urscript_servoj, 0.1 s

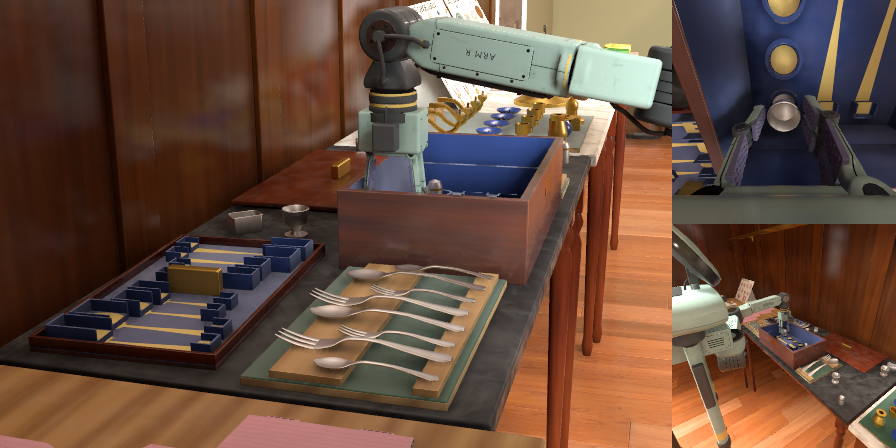R joints -77 99 82 81 82 99 81, 694 341 841, 0 0 -100, -100 -6 0, 47. Torso joints 544. Base. Camera 279 1524 1197, 37 -88 -28, -92 -38 -2
servoj([-1.3513, 1.7345, 1.4373, 1.4204, 1.4280, 1.7256, 1.4152])
rq_move(154)
set_torso([0.544])
set_base([0.000, 0.000, 0.0000])

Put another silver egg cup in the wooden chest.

rq_move(153)
